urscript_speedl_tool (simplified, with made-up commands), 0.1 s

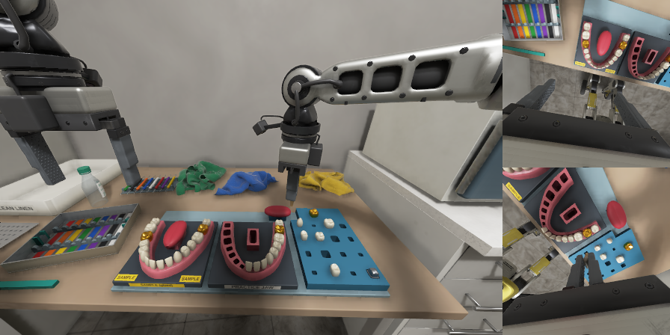R 89 209 308, 1 100 0, 37 0 93, 9. L -241 121 223, 0 100 0, 100 0 -1, 110. Base. Camera 394, 0 43 90, 100 0 0

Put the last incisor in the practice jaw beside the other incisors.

right: speedl(in_tool([0.122, -0.196, 0.007, 0.01, 0.07, 0.22]), a=5)
right: rq_move(255)
left: speedl(in_tool([0.000, 0.000, 0.000, 0.00, 0.00, 0.00]), a=5)
left: rq_move(0)
set_base([0.000, 0.000, 0.00])
